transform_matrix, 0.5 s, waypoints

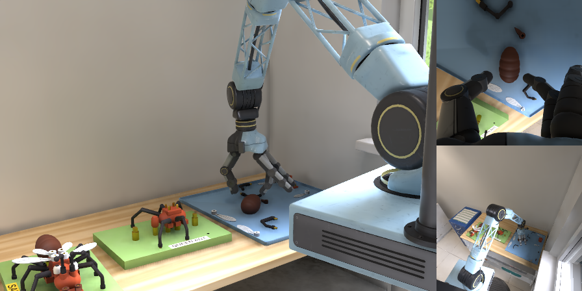R 696 -262 858, -4 -3 -100, -89 -45 5, 64, tips 0 -47 176, 30 120 161, 0 40 177, -30 124 158. Camera -353 921 1361, 69 -69 -23, -71 -70 -2
matrix: 0.447 -0.894 -0.037 0.696 -0.894 -0.446 -0.035 -0.262 0.015 0.048 -0.999 0.858; gripper: 0.064; thumb: 0.000 -0.047 0.176; index: 0.030 0.120 0.161; middle: 0.000 0.040 0.177; ring: -0.030 0.124 0.158

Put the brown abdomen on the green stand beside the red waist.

matrix: 0.447 -0.894 -0.029 0.694 -0.894 -0.447 -0.025 -0.269 0.009 0.037 -0.999 0.848; thumb: 0.000 -0.045 0.176; index: 0.030 0.125 0.156; middle: 0.000 0.042 0.178; ring: -0.030 0.126 0.156
